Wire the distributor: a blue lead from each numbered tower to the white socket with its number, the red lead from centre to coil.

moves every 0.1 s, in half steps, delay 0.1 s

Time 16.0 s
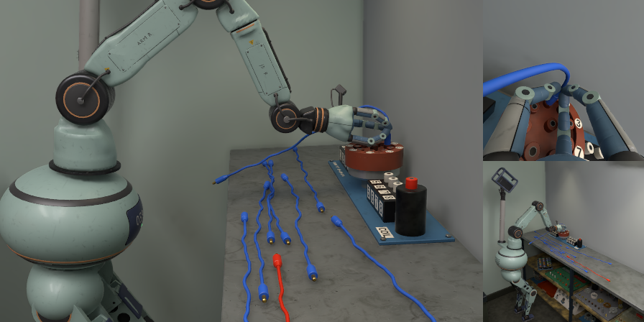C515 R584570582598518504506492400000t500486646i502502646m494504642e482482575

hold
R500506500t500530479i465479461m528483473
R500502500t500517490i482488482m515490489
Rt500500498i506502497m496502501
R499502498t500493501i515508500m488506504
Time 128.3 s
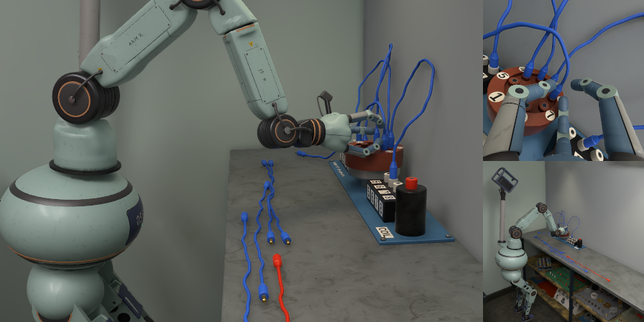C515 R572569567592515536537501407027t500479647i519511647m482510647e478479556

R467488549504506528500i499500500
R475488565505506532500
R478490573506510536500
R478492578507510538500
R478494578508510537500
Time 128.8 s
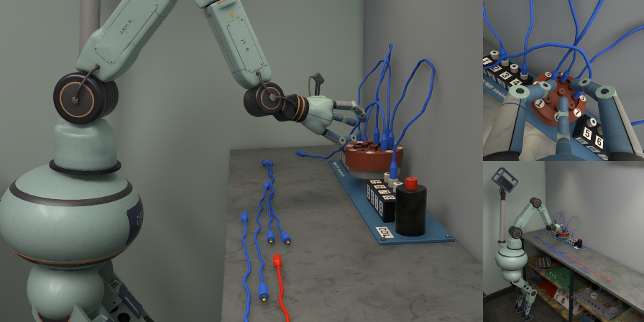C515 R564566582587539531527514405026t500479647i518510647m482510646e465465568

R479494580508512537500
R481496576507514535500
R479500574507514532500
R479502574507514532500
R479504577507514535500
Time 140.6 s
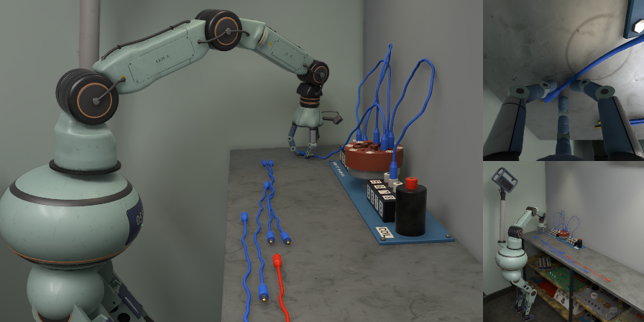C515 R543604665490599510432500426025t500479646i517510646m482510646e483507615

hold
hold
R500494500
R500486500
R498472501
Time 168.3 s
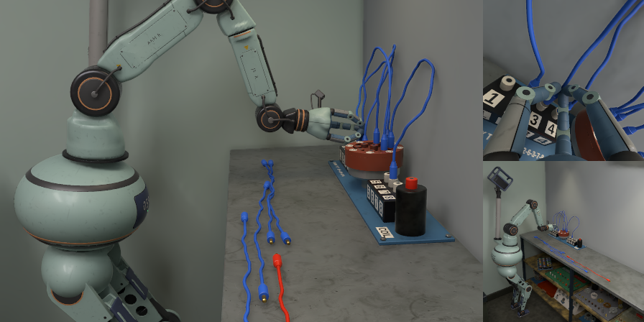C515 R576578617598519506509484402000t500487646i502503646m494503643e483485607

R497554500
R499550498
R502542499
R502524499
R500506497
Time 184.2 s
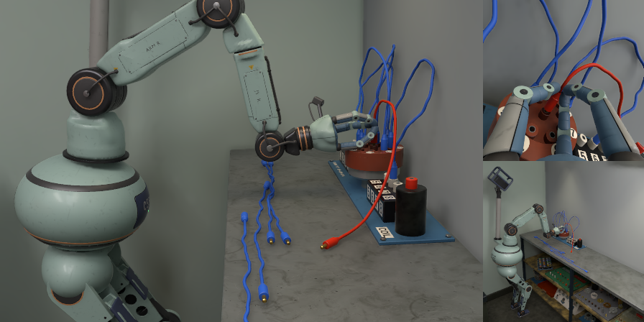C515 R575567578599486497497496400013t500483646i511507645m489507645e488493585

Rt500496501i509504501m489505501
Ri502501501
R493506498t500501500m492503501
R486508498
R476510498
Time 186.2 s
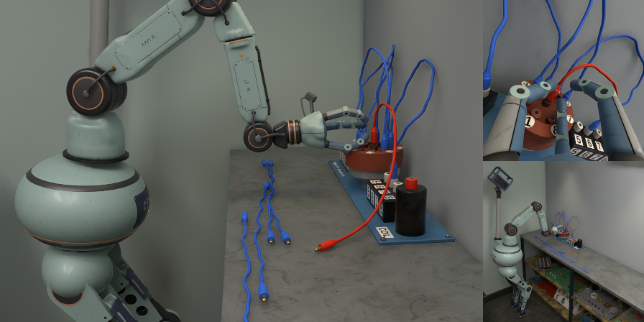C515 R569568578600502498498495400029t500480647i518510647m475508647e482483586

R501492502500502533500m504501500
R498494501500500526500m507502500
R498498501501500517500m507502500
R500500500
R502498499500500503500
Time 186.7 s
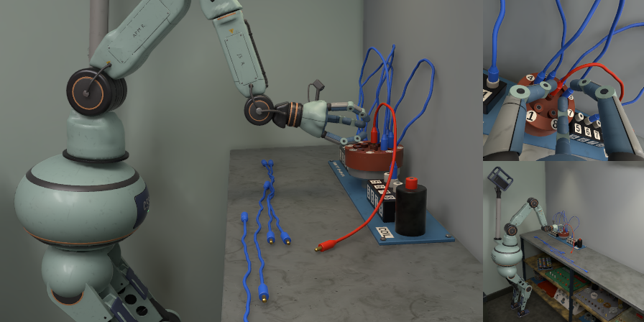C515 R569567578598522497498495400025t500479647i518510647m482510647e474474587

hold
R500500500
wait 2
R506502501
R513502500
R520504500
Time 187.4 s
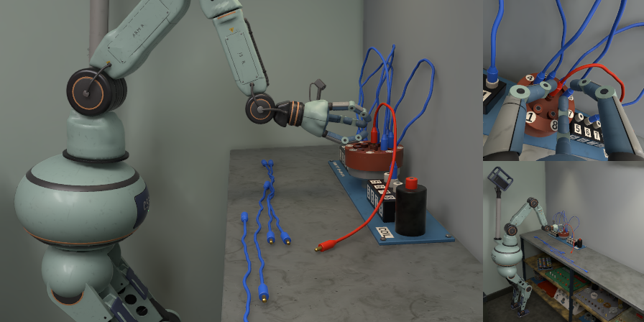C515 R570567578598522497498495400025t500479647i518510647m482510647e474474587

R527506499
R523504500
R516502500
R508502501
hold
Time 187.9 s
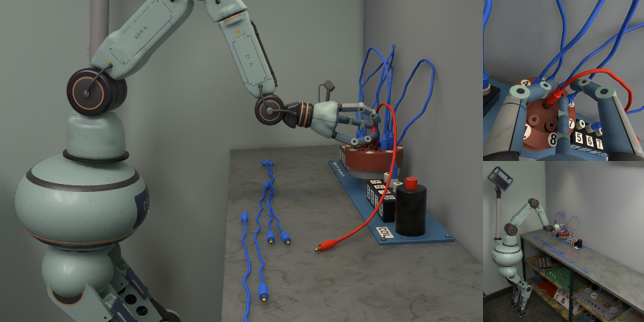C515 R575568578598522497498495400025t500479647i518510647m482510647e476476587

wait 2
Rt500505500i495497500m505497500
hold
Rt500505500i495497500m503498500
Rt500505500i495497500m500500499
Rt500500499i495497500
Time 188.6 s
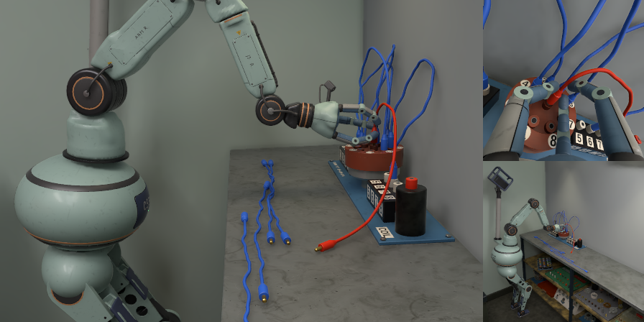C515 R575568578598522497498495400017t500484647i513507647m485509648e476476587

Ri494497499
Rt500499499i493496498
Ri493496499
hold
Ri494496499
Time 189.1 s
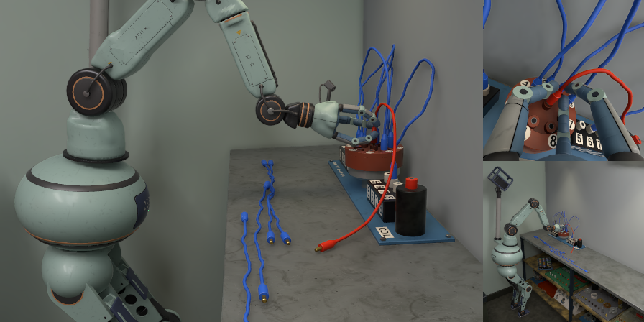C515 R575568578598522497498495400013t500483646i507505648m484509647e476476587

Ri494496499
Rt500506498i491494495m507496497
Rt500515493i480488485m519489489
Rt500518491i477486481m521487487
Rt500520489i475484478m520487486
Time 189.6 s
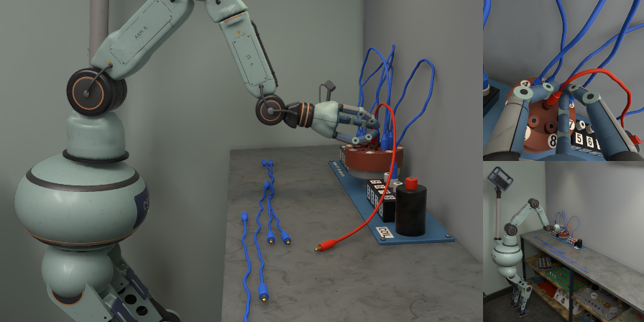C515 R575568578598522497498495400003t500485646i503503647m493506643e476476587

Rt500523486i471483473m521486483
Rt500526484i468481468m523485480
Rt500529481i465479463m526483476
Rt500532478i462478457m528482472
R500512500t500533476i461477454m529481469
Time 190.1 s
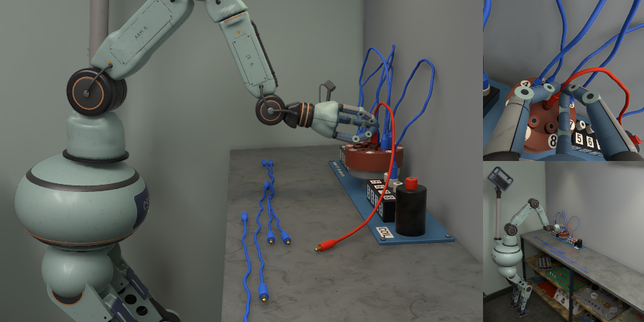C515 R575568578598522497498495400001t500486646i504502647m495505642e476476587

R500528500m529481470
R500544500
R500554500
R500552500
hold
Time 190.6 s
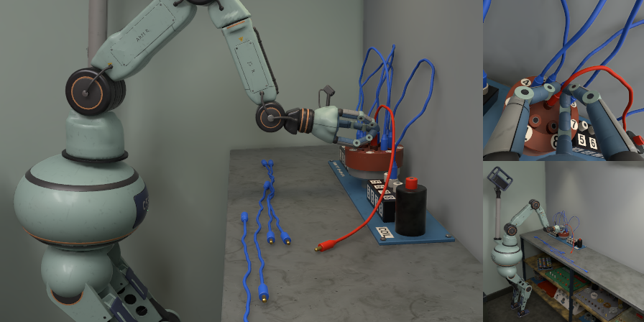C515 R576571578598518497498495400001t500486645i504502647m497505641e480480587

R497538500
R497516500
R499506498
hold
R498508501
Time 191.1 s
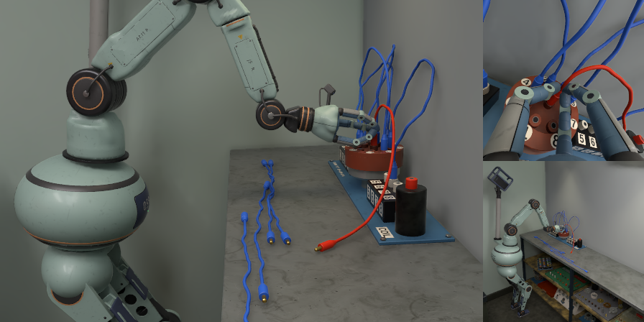C515 R576570578598521497498495400000t500486646i505502647m497505641e478478587

hold
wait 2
R499504498t500530479i463479460m524483475
R499502498t500517490i480489481m511491490
Rt500500499i503503497m493501503
R497500500t500494501i513508500m486505505
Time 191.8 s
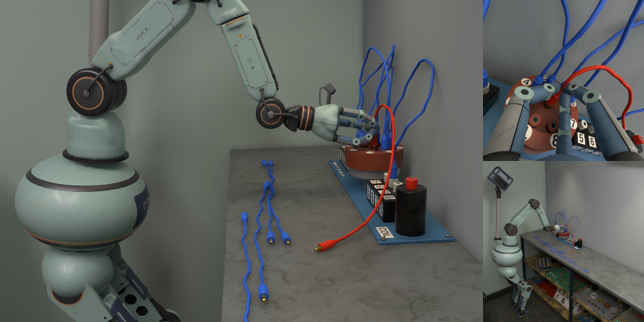C515 R576570578598522497498495400001t500486645i505503647m496505641e478478587

R490498500t500493501i515508500
R480494500t500494501i514507500m488504504
R468490497498500501500t500498500i506503500m493502502
R458488492497500505500i500500501m498501501
R456490479491502512500t500501500
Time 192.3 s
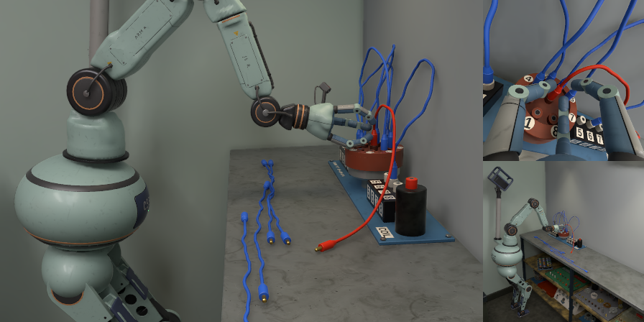C515 R570569578597523497498494400028t500479646i520512646m482510647e474473587

R459494464484504518500
R468500449477506528500
R476504437473506534500
R482506435474504535500
R485508435476502537500
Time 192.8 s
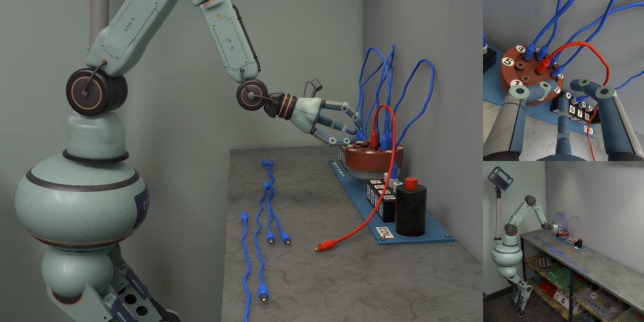C515 R560569565589543487498475403025t500479646i518510647m482510647e463465585

R485510435477500538500
R484508434478500540500
R483508430481500540500
R483508430484498541500
R484510431485496539500
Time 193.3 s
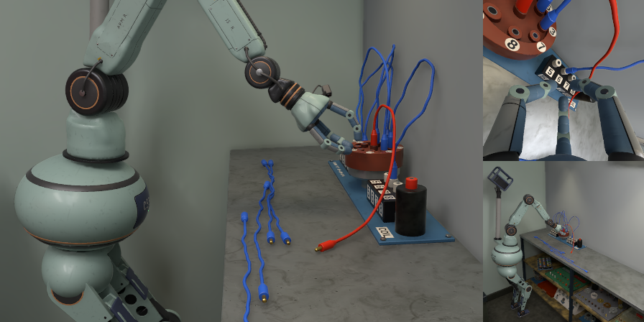C515 R555572546569569477511458410025t500479646i518510647m482510647e459463582

R484510431486496541500
R484510431491494540500
R484510431494494538500
R484510431497494538500
R485510428498492540500
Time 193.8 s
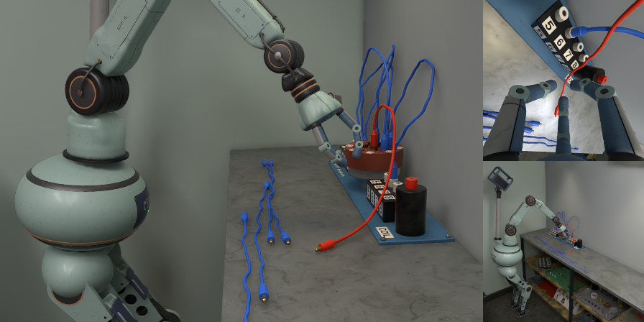C515 R550575528541587473532459415025t500479646i518510647m482510647e464467575

R485512428502490539500
R483512430504490538500
R484512431506490533500
R485510433507490532500
R484512431510490533500
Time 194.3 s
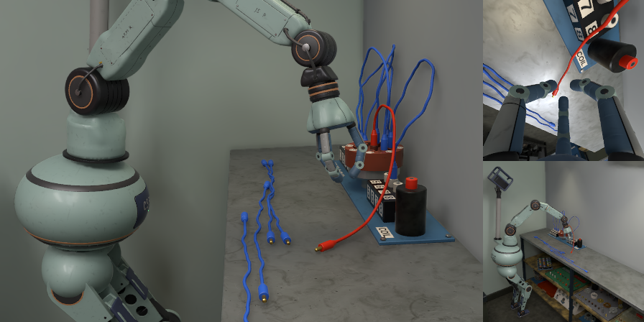C515 R544578509511597480552477418025t500479646i518510647m482510647e472480562

R484514431512490529500
R486520440511490524500
R489526450509492518500
R491530466506494511500
R495532481504496505500
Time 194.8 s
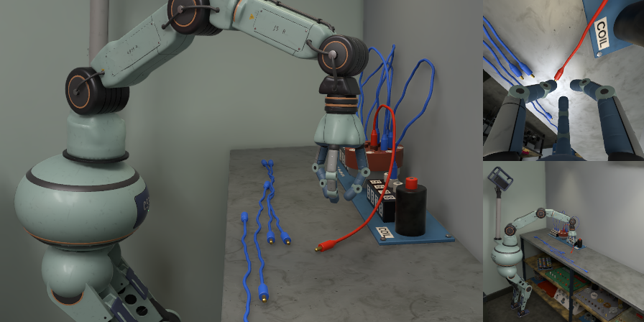C515 R540583493490599490562498421025t500479646i518510647m482510647e478500549

R499526493
R500520497
R500510500
hold
hold
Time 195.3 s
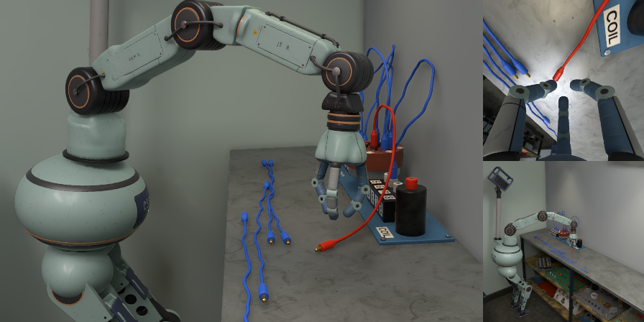C515 R539589491489599491563500422025t500479646i518510647m482510647e479503548

R501508502
R502520506
R505536509
R506546511500502500500
R503550508
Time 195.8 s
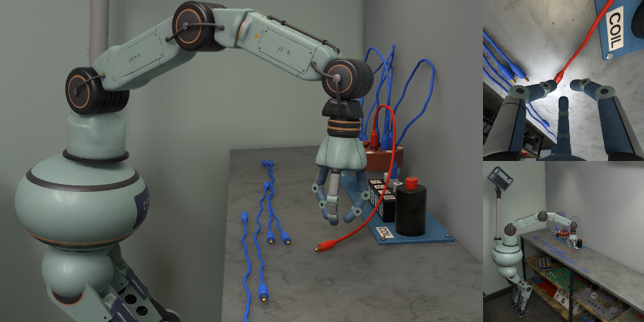C515 R540594493489599491562500422025t500479646i518510647m482510647e481505548

R501546504
R500536503
R498524501
R497516500
R499510498
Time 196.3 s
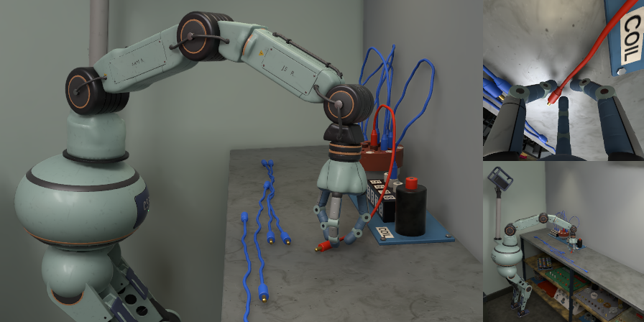C515 R540604494489599491562500421025t500479646i518510647m482510647e482509548

R500508500
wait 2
Ri502501501
Rt500504500i498499501m505497499
Rm505497500
Rt500505500m505497500
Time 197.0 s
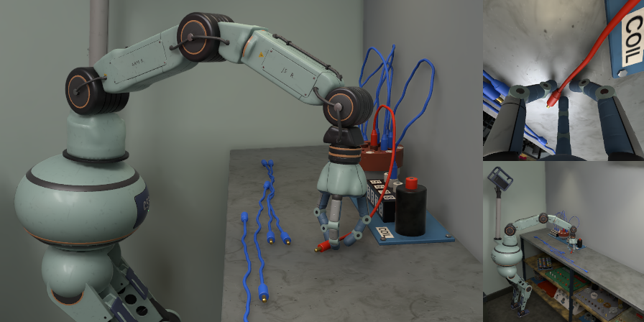C515 R540604494490599491562500421021t500481646i515509646m484509647e482509548

Rt500505500i498498501m504497500
Rt500505500i498498501m505497500
Rt500505500i498498501m505497500
Rt500500499i497498501m505496500
Rt500499499i496497500m506496499
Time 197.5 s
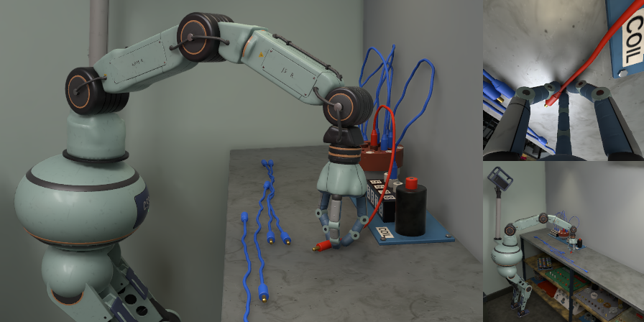C515 R540604494490599492562500421011t500486647i512507646m489507648e482509548

Ri496497500m507495498
Rt500501500i496498501m507495499
Rt500501500i496498500
Rt500501500i496498500m506495499
Ri495497499
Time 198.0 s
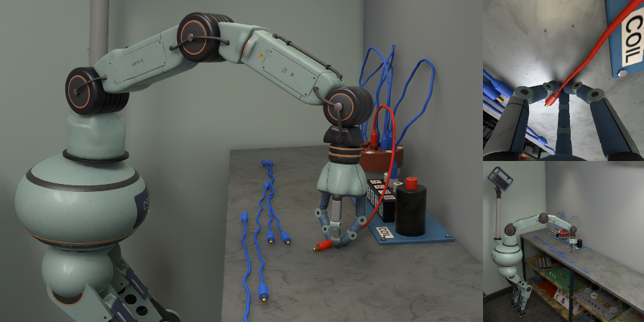C515 R540604494490599491562500421006t500483647i508504647m495504649e482509548

Ri494497499
hold
Ri493497499
Rt500510496i489494493m514492491
Rt500524487i473485478m530483475
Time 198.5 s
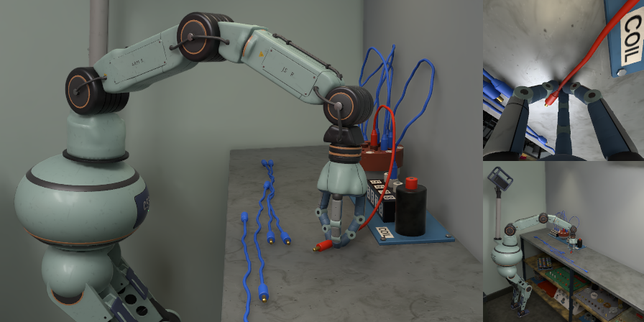C515 R540604494490599491562499421005t500482648i506503648m494503650e482509548

Rt500535477i462479459m541476455
Rt500536474i459478454m543475449
hold
hold
R498504501t500532477i463480460m539477456
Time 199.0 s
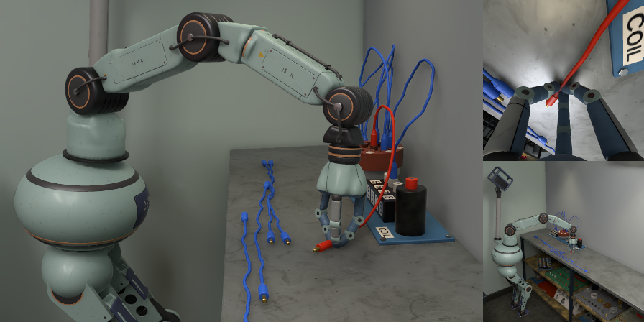C515 R540604494490599491562499421001t500485647i506502647m496503648e482509548

R498500501t500518489i479490481m521487479
Rt500501498i503503496m496502495
Rt500494500i512508500m486507499
R500496500t500493501i514508501m484507499
R502492499t500493501i514507502m486506501
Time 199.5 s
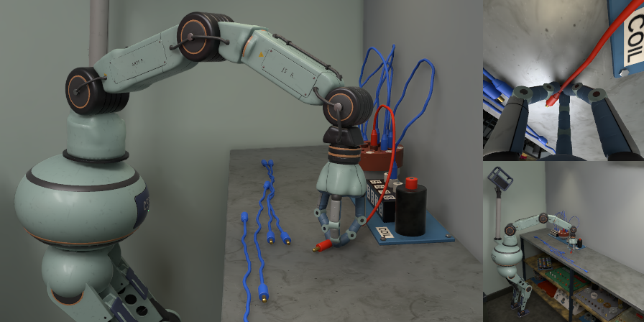C515 R540604494489599491562500421013t500482646i511507645m489507645e482509548

R500486500t500498501i505503501m495503501
R500480500i500500501m500500501
R500478500
R500484500t500501500
R500492500
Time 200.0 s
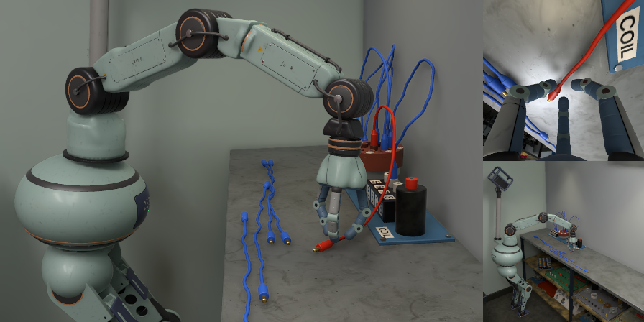C515 R540600494489599491562500421026t500479647i518511647m482511647e481507548

hold
hold
hold
R497490500
R495478497
R489460493
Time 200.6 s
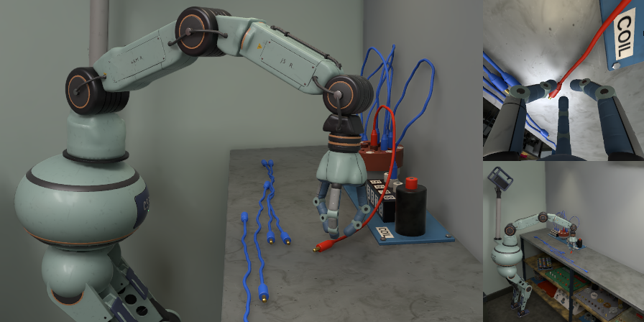C515 R540597494489599491562500421025t500479647i518510647m482510647e481505548

R487448490500502500500
R485448491
R485460491
R489484493
R494504495
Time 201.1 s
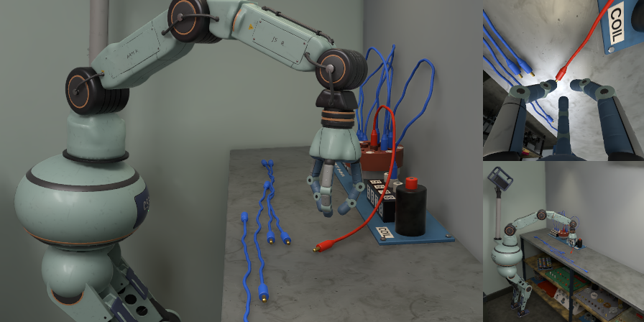C515 R536586491490599491561500421025t500479647i518510647m482510647e477498548

R499514498
R500514500
hold
R500504500
hold
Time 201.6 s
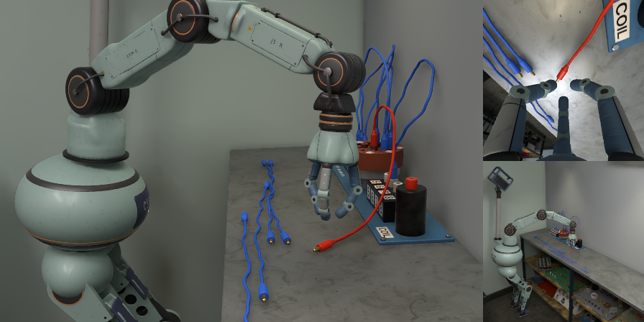C515 R535589491489599492561500421025t500479647i518510647m482510647e477499548

hold
hold
R504508502
R506518505
R512536509
R516548510
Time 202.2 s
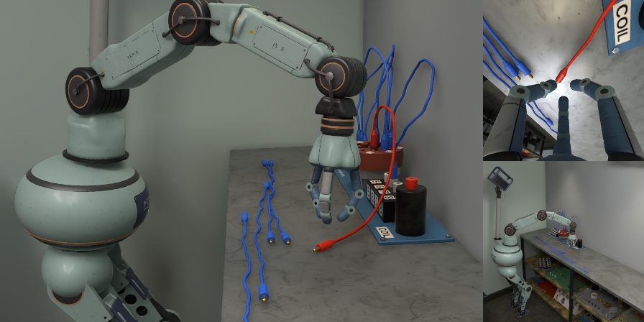C515 R537593492489599492561500421025t500479647i518510647m482510647e479502548

R513550507
R506544505
R504534502
R500528500
R500518500
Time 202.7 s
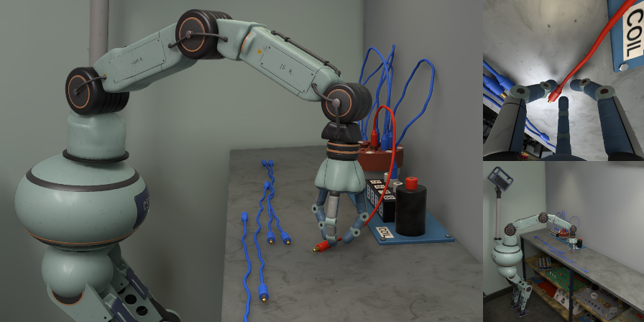C515 R539604493489599492561500421025t500479647i518510647m482510647e481508547

R500510500
Ri501500500
hold
R497506500
Ri502501501
Rt500506500i498499501m505497500
hold
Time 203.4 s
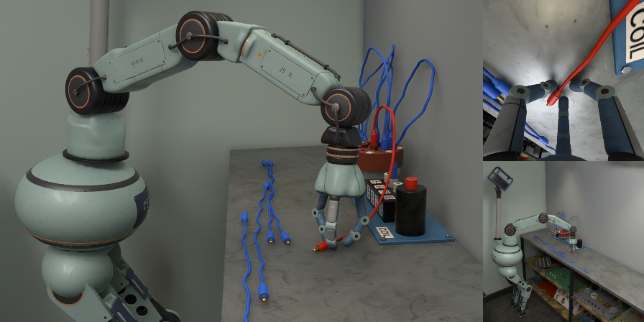C515 R539604493490599491561499421023t500481647i516510646m483510647e481509547

Rt500506500i498498501m505497500
Rt500500499i497498501m501499500
hold
Ri497498501m500499499
Ri497498501
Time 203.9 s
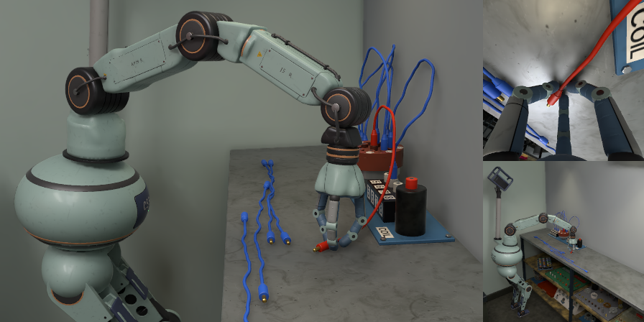C515 R539604493490599492561500421016t500483646i511507646m485509647e481509547

Ri497498501
Rt500499500i497498500
Ri497498500
Ri497498501
Ri497498501
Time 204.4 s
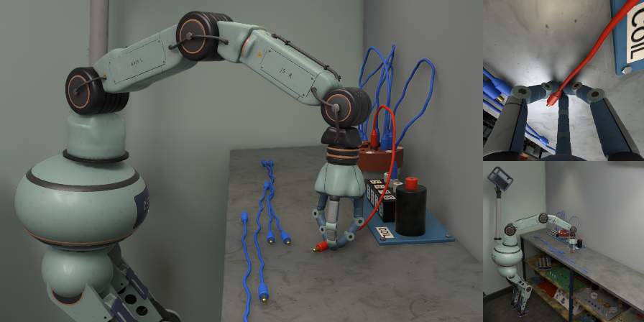C515 R539604493490599491561500421012t500482646i506504646m485509647e482509547

Ri497498501
Ri496498500
Ri497498500m501499500
Rt500513494i484491488m517490490
Rt500526485i471483471m532482475
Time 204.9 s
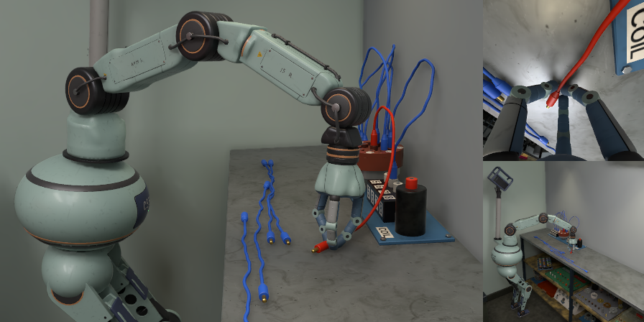C515 R539605493489599492561500421006t500483646i501501646m489506645e482509547

Rt500534477i464479456m537479463
Rm533481467
Ri464479457
hold
hold
R500498500t500528481i467481463m529484473
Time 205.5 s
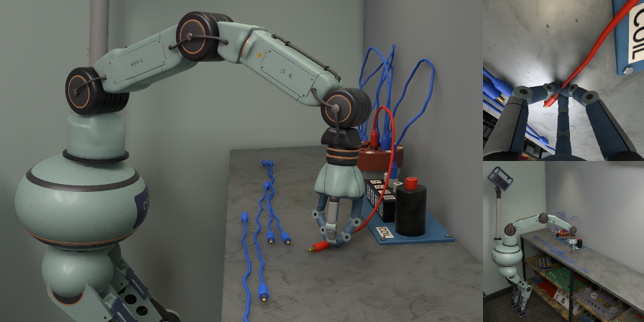C515 R539605493489599492561500421000t500485645i501501645m493504642e482509547

R500496500t500516491i484490483m516491489
R500496500t500500499i507504498m497502501
Rt500494502i516509501m490506504
Rt500492503i519508502m490505504
Ri518507503m492504503
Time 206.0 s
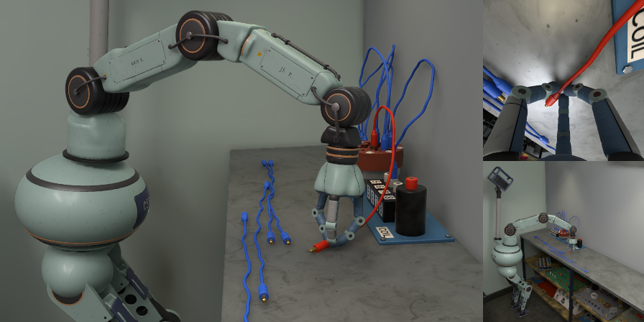C515 R539604493489599492561500421018t500481646i513508645m485509646e481508547

Rt500498501i506503502m497502501
Ri501501501
Rt500501500i499500501
hold
R500500500t500501499i499500500
R500496500
R500488500
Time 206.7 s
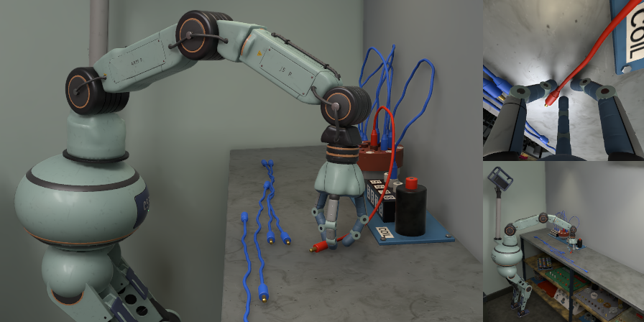C515 R539604493489599492561500421025t500480647i518511647m482510647e481508547

R499472498
R498458497500502500500
R491442495500504500500
R487434493501506502500
R485440491501506502500
